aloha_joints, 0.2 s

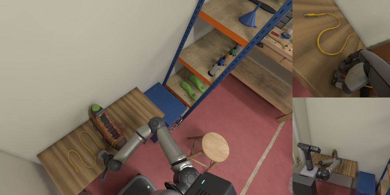R joints 88 23 64 115 37 73 -74, 440 38 -1, 0 0 -100, 100 5 0, 4, tips 15 27 90, 15 52 92, 5 36 62, -8 34 55. Torso joints 784. Base. Camera 251 88 1043, 27 -46 -84, -68 -71 17
[1.543, 0.406, 1.119, 2.004, 0.653, 1.271, -1.291, 0.06, 0.015, 0.027, 0.090, 0.015, 0.052, 0.092, 0.005, 0.036, 0.062, -0.008, 0.034, 0.055, 0.784, 0.000, 0.000, 0.000]

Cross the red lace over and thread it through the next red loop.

[1.550, 0.412, 1.120, 2.012, 0.658, 1.272, -1.294, 0.05, 0.015, 0.027, 0.090, 0.015, 0.052, 0.092, 0.005, 0.036, 0.062, -0.008, 0.034, 0.056, 0.784, 0.000, 0.000, 0.000]
